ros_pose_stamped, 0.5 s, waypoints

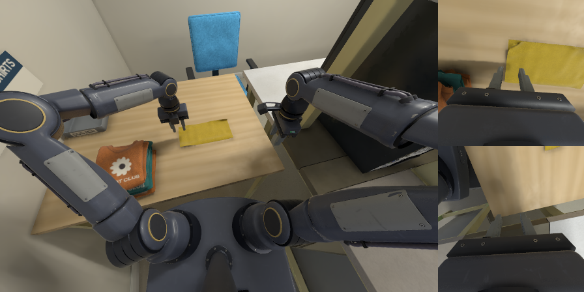R 339 -244 137, 0 1 -100, 100 1 0, 40. L 474 140 63, 0 0 -100, 16 -99 0, 33. Base. Head -5 58. Camera 40 -6 586, 53 -5 -85, -9 -100 0
right_pose: {position: {x: 0.3395, y: -0.2444, z: 0.1371}, orientation: {x: -0.705, y: -0.709, z: -0.001, w: 0.002}}
right_gripper: {position: 0.0402}
left_pose: {position: {x: 0.4743, y: 0.1396, z: 0.0634}, orientation: {x: -0.997, y: -0.082, z: 0.002, w: 0.002}}
left_gripper: {position: 0.0331}
base: {forward: 0.0000, left: 0.0000, turn_left: 0.000}
head: {pan: -0.086, tilt: 1.013}

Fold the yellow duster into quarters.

right_pose: {position: {x: 0.3360, y: -0.2468, z: 0.1378}, orientation: {x: -0.705, y: -0.710, z: 0.001, w: 0.003}}
left_pose: {position: {x: 0.4727, y: 0.1391, z: 0.0597}, orientation: {x: -0.998, y: -0.068, z: 0.001, w: 0.002}}
